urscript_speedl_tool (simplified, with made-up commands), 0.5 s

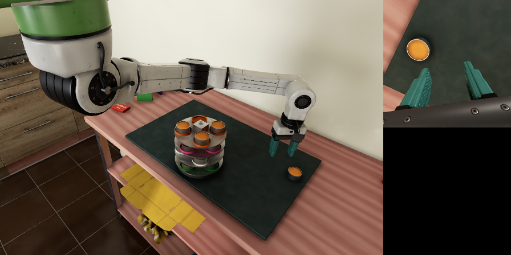R 332 576 647, -1 100 0, -100 -1 -5, 56. Base. Camera 684, 1 59 80, 100 -2 0

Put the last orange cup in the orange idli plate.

speedl(in_tool([0.053, -0.101, 0.074, 0.00, 0.00, -0.46]), a=5)
rq_move(102)
set_base([0.000, 0.000, 0.000])
